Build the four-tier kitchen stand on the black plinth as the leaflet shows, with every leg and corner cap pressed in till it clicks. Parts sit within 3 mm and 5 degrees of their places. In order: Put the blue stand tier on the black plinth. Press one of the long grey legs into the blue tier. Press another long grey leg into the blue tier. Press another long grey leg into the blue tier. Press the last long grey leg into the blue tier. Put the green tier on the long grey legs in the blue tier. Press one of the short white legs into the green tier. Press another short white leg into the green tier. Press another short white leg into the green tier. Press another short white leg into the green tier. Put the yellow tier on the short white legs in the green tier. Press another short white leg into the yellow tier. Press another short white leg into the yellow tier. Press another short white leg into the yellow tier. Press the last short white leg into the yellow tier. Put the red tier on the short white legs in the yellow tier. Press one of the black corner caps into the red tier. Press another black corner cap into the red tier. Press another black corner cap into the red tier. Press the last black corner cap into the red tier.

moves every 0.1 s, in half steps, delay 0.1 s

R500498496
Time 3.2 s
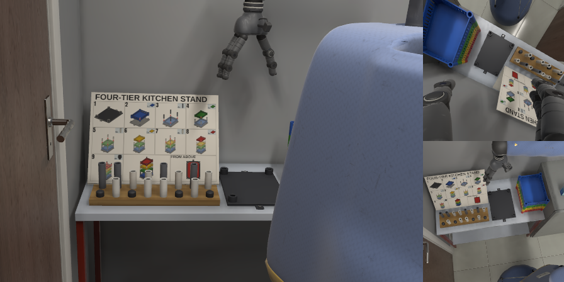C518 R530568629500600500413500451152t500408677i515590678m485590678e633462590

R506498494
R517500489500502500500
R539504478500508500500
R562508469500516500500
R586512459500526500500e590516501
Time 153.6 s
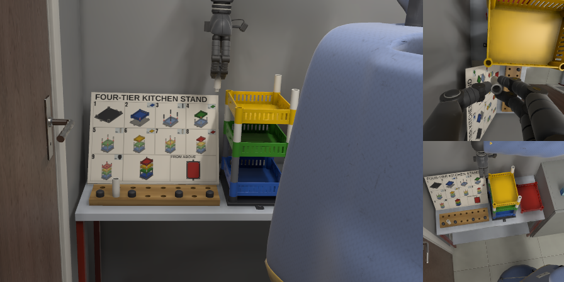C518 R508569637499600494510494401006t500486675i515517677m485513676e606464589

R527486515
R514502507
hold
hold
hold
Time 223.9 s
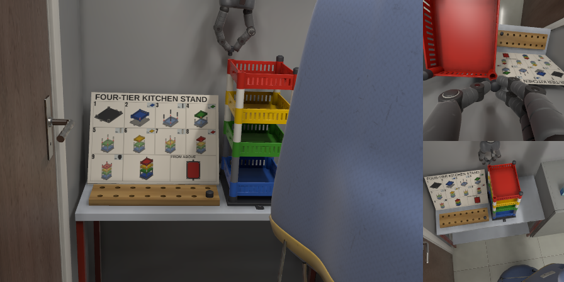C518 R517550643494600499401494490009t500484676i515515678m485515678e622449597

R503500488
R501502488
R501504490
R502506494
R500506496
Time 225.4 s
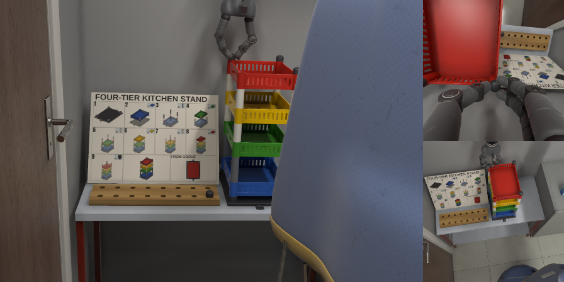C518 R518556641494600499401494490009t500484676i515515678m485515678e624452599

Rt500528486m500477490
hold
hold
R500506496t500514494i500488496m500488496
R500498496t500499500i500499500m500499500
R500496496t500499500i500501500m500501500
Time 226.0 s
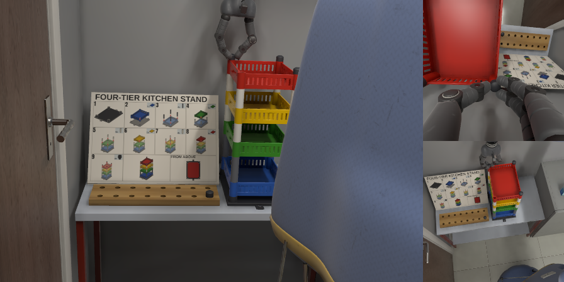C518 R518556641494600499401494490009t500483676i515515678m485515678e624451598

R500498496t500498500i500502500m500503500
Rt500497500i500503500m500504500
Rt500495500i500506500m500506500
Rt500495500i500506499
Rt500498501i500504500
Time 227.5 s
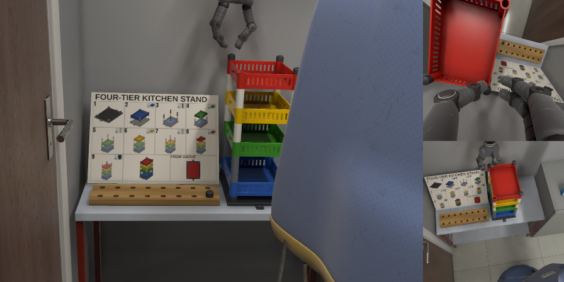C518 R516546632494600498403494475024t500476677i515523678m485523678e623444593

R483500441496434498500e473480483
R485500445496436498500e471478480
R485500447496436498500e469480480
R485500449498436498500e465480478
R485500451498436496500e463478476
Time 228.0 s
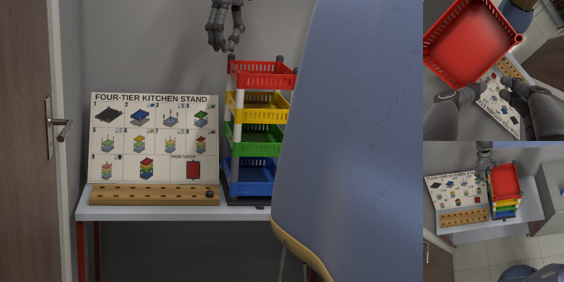C518 R511547616500600493439494421024t500476677i515523678m485523678e617438588

R485502451498436496500e461478474
R485502451498436496500e460478470
R485506451500436498500e463482474
R487510451500436496500e468500492
R487514453500436496500e468504496
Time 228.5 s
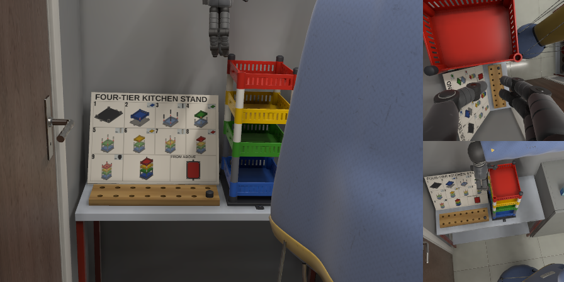C518 R507549603507600494495494400024t500476677i515523678m485523678e607431580

R488522455500436496500e463496486
R485530453500436498500e463490478
R488540455502436498500e463492480
R490554460502436498500
R492572466502440498500
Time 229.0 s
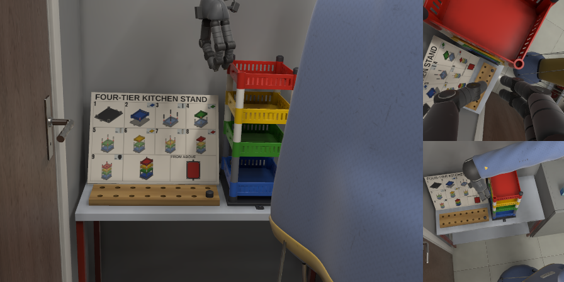C518 R504557592513599501553494415024t500476677i515523678m485523678e598429575

R495598480502462498500
R497620488e460560542
R500632494e461572550
R500632498500500502500e461576550
R500630496e461582548
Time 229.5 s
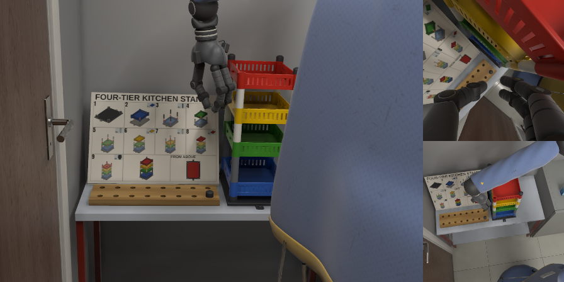C518 R503588589514599504571493430024t500476677i515523678m485523678e586440581

R500630494e458586546
R500630496e458590542
R500626498e462596542
R500618498e479612553
R500604498e489610553
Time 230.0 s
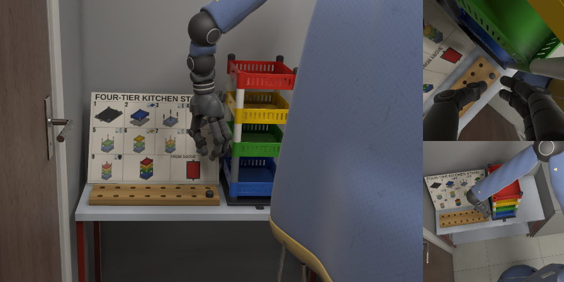C518 R503623588514599504571493430024t500476677i515523678m485523678e575462593

R502586498e499604548
R500564498e510600545
R500542498e514580535
R500526498e509554522
hold
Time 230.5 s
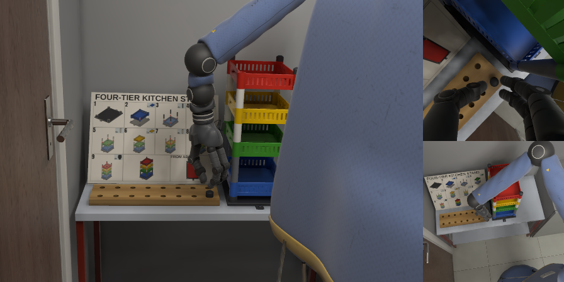C518 R503642589513599504571494430024t500476677i515523678m485523678e575488604

R498500496
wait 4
R500498498
hold
hold
R500506498
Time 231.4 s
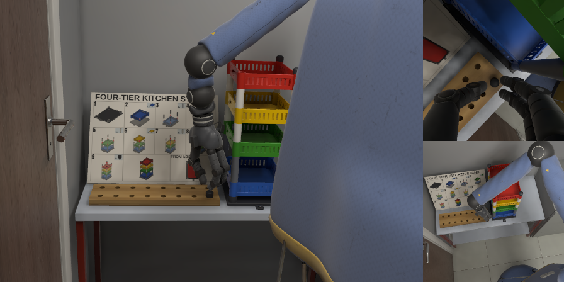C518 R503643589513599504571494430024t500476677i515523678m485523678e576491605

R500516498
R500524498
R500524498
R500522496
R500516496t500505500i500496500m500496500
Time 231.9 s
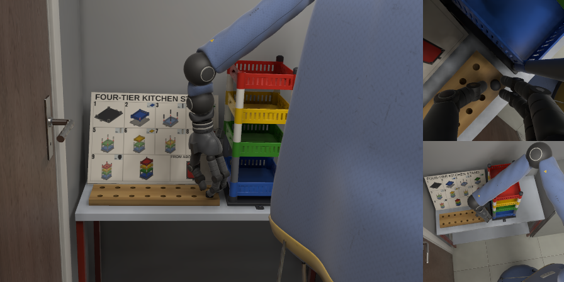C518 R503649589513599504571494430024t500476677i515523678m485523678e575494606

R500508498t500506500i500495500m500495500
Rt500505500i500495500m500495500
Rt500506500i500495500m500495500
Rt500505500i500501500m500500499
R502504498t500505500i500501500
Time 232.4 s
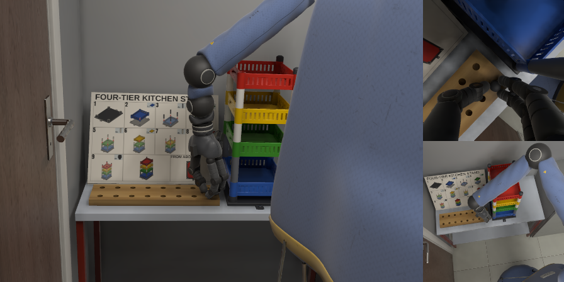C518 R503650589512599505571495430015t500481677i515518678m485518678e574496606

Rt500505498i500494498m500494498
Rt500516493i500484495m500484495
Rt500525487i500476490m500476491
Rt500528485i500475489m500476490
R502496498
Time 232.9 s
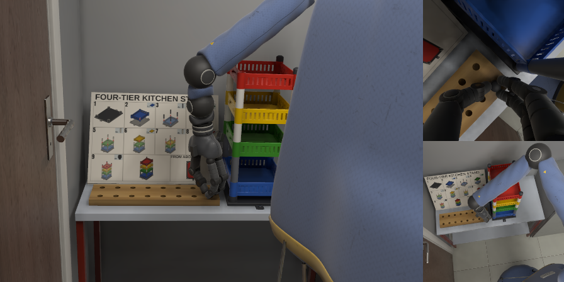C518 R503650589512599505571495430009t500485676i515516678m485516677e574496606

R502488498i500477490
R500476498t500525487i500479491m500479491
R500462496t500520490i500484493m500483493
R500442496t500519491i500485494m500483494
R498424498e516450491
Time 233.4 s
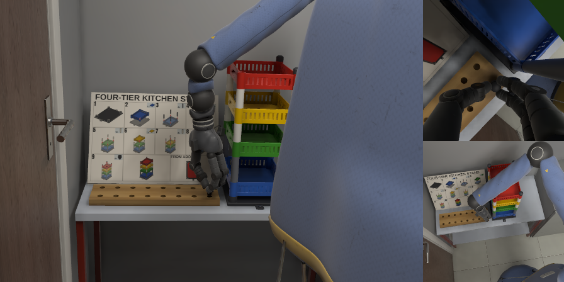C518 R503644588513599504571494430008t500485676i515515677m485516678e576493606

R498398498t500520490i500483493m500482493e521430485
R500378498t500523488i500481492m500480491e529420482
R500366498t500520490i500483493m500482492e533418480
R500364498t500523489i500481492m500480492e533420476
R498364498500504498500t500526486i500479490m500478490e533422472
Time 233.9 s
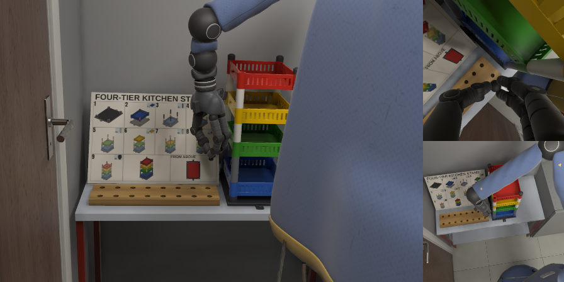C518 R503614588512599505571495430008t500485676i515515678m485516678e583474602

R498366498500512498500t500527486i500478490m500477490e533428472
R498374498498534498500e531444478
R498386498498554498500e529460486
R498402500500564498500e524474493
R498414500500566498500e519464483
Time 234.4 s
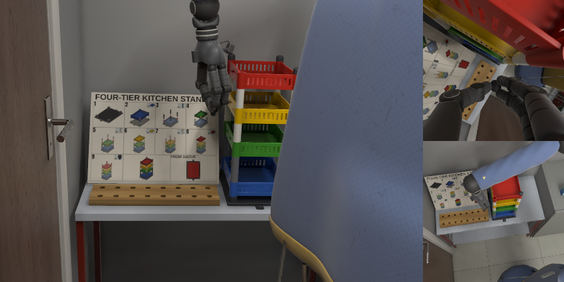C518 R503582588513599501548495413008t500485676i515515677m485516678e593455596

R498422498498566498500e517456475
R500422496500566498500e519468483
R500426498500566498500e521470483
R500428500500564500500e523466479
R500426500500564500500e525470483
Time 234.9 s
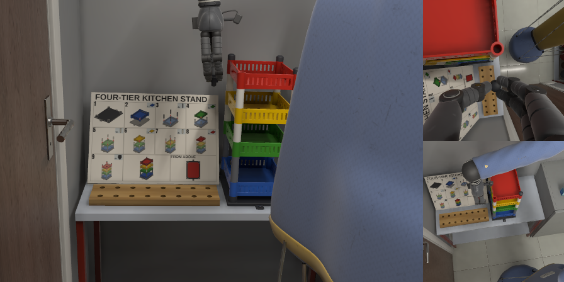C518 R503561589511599493488494401008t500485676i515515677m485516678e600445590

R500424498500564500500e527464479
R510424499498564500500e535468482
R522430499498564500500e550484497
R548460501500558500500
R566494504500550498500e579510520
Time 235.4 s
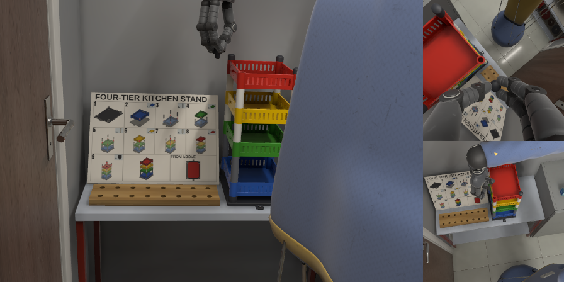C518 R507542589505599488435494425008t500485676i515515677m485516678e611436586

R564522506500536498500e567506510
R546534501500522500500e547510511
R524532497t500524487i500480491m500478490
R508522498t500522489i500482492m500480491
R502510496t500518492i500485494m500483493
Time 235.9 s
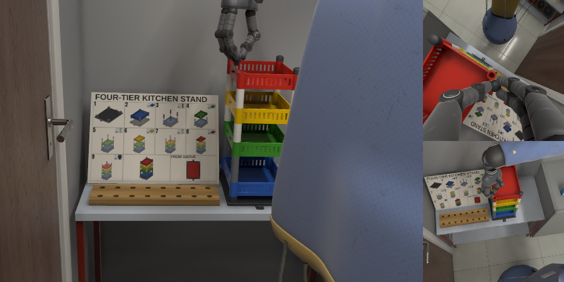C518 R519549590502599487419494442008t500485676i515515677m485516678e626439589

hold
hold
hold
hold
hold
hold
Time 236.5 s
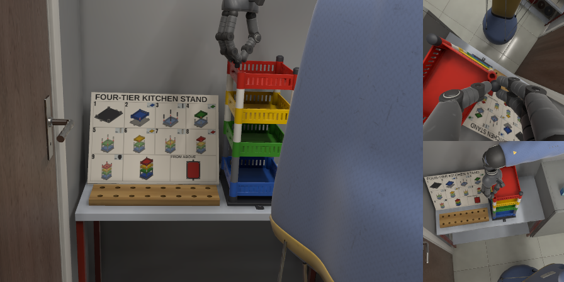C518 R520550590502599487419494442008t500485676i515515677m485516678e627440590

R502498496
R506500494
R508502492
R508502492
R508500492
R507500490
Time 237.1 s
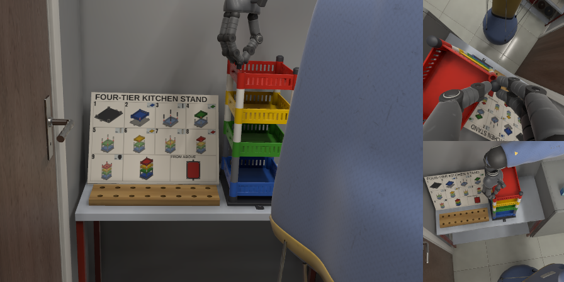C518 R521550589502599487419494442008t500485676i515515677m485516678e628440590

R506502492
R504506494
R502508496
R500508496
R500508496
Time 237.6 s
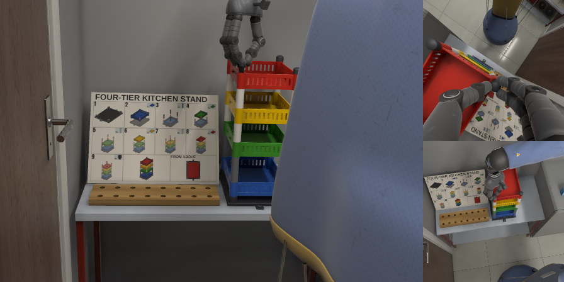C518 R523552588502599487419494442008t500485676i515515677m485516678e630441591

R500508496
R500510496
R500510496
R500510498500502500500
R498508498
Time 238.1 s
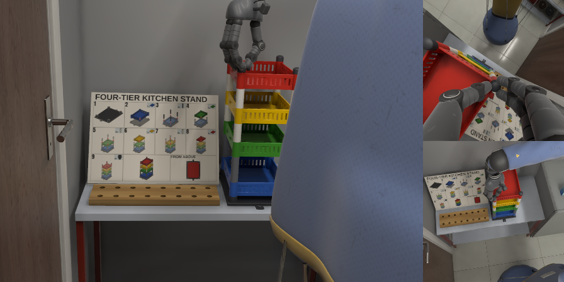C518 R523555588502599487419494442008t500485676i515515677m485516678e629443593

R498512496t500521490i500483493m500480492
R500516496t500524488i500481492m500478491e494506504
R500518496t500527486i500479491m500476489
Rt500527485m500477490
R500516498500500498500
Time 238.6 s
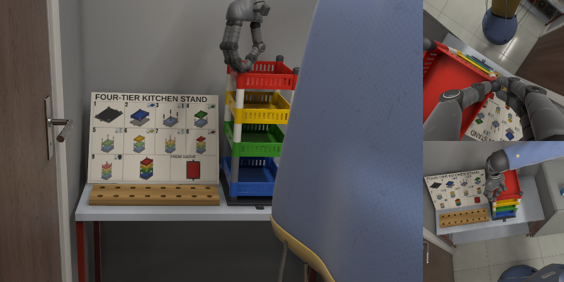C518 R523556588501599487418493443008t500485676i515515677m485516678e629443593

hold
hold
R500508496t500514494i500489496m500488496
R500500496t500500501i500499500m500499500
R500498496t500499500i500501500m500501500
Rt500498499i500503500m500503500
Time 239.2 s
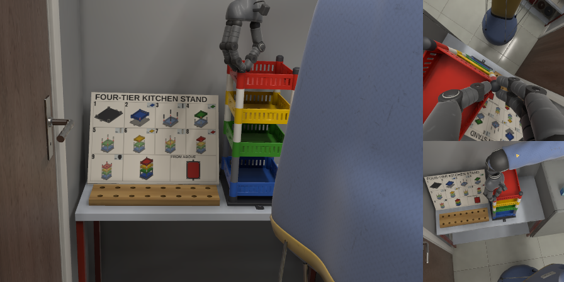C518 R523556588502599486418493443009t500483676i515515677m485516678e629443593

R500500496t500497499i500504500m500504500
Ri500505500m500504500
Rt500498500m500503500
R500496496i500503500
R500486496t500499500i500501500
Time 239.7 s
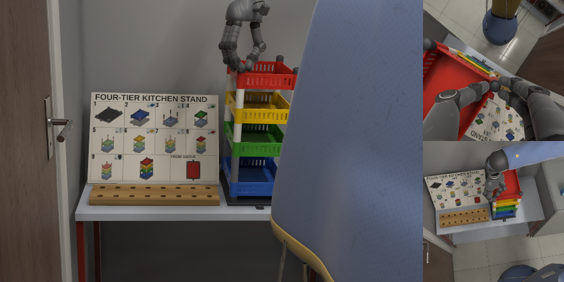C518 R523556588502599486418494443018t500480675i515520677m485521678e629443593

R500472496t500494501i500505501m500505500
R500452496t500485501i500513501m500513500
R500434492t500478501i500521501m500521500e505468474
R499424480t500474500i500526500m500525500e506462468
R500424466t500477500i500523500m500523500e508466469
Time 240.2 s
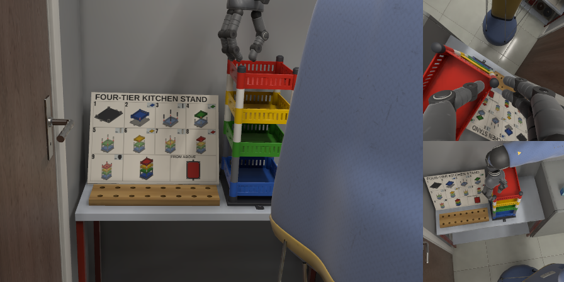C518 R523547588502599487418494443044t500466677i515533678m485533678e631438589

R503436450e511472475
R505448440t500493500e511478479
R505462442e509484483
R503470452
R502480466
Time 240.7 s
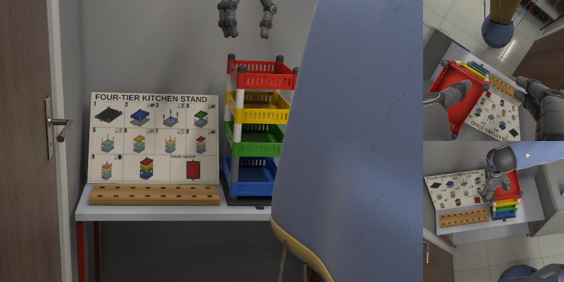C518 R524531575502599487418494443089t500443677i515555678m485555678e634430581

R501488478
R499494488
hold
hold
hold
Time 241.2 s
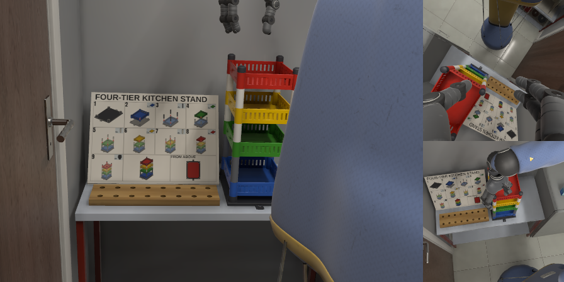C518 R525528571502599487418494443089t500443677i515555678m485555678e634429580

hold
hold
hold
hold
hold
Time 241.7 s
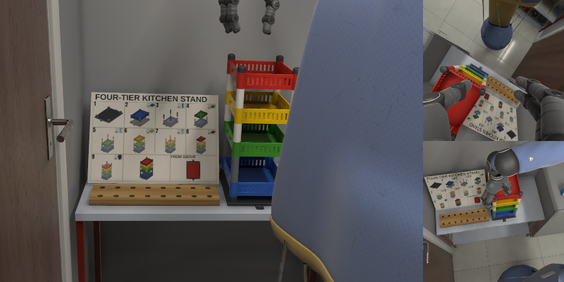C518 R525528571502599487418494443089t500443677i515555678m485555678e634429580

hold
hold
hold
hold
hold
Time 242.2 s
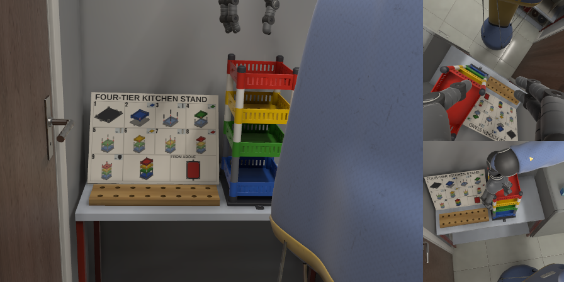C518 R525528571502599487418494443089t500443677i515555678m485555678e634429580

done
